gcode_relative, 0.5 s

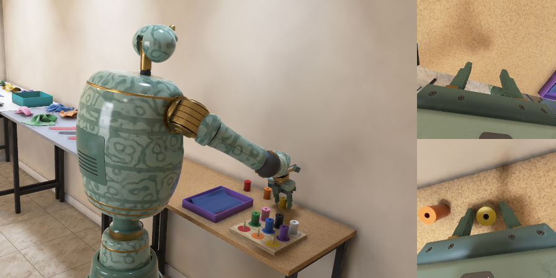R 614 -261 8, 33 0 -94, 0 -100 0, 55. L 395 332 156, 1 -1 -100, 10 -100 1, 60. Base. Camera -836 -1204 754, 69 67 -28, 71 -70 8

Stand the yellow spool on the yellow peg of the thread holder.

T1 G91 G1 X0.1 Y0.1 Z-0.3 A-0.5 B0.1 C0.0 S39.5
